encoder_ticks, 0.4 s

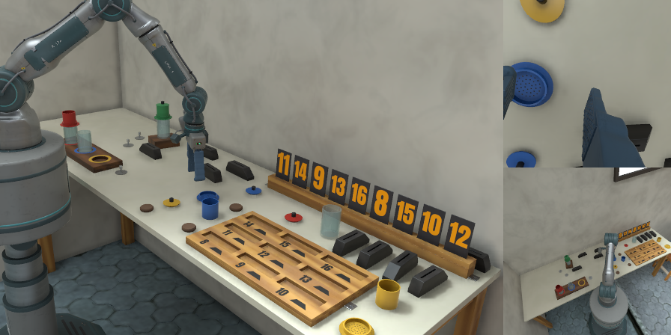R joints 27 46 101 13 35 -23, 534 -225 85, 3 12 -99, 25 96 13, 74. Torso joints 246. Base. Camera -262 -1631 740, 55 75 -37, 81 -58 3
2359,2569,3202,2191,2444,1786,74,246,0,0,2048

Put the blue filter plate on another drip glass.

2407,2650,3095,2188,2474,1750,74,246,0,0,2048
